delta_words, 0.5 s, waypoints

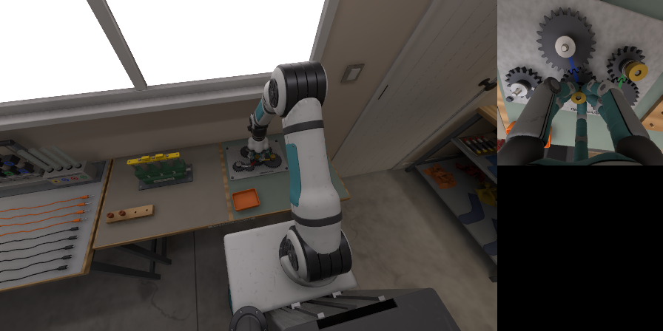R 48 806 601, 1 100 0, 87 0 -49, 19, tips 0 -17 146, 15 -3 146, 11 11 146, -8 17 146, -13 -15 145. Base. Head -12 56. Camera 854, 0 83 56, 100 0 0

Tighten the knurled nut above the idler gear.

R away 1 tipaway 0 close 15t501512494i488502493m481490488r502474486l510529488 B500500500 E499500
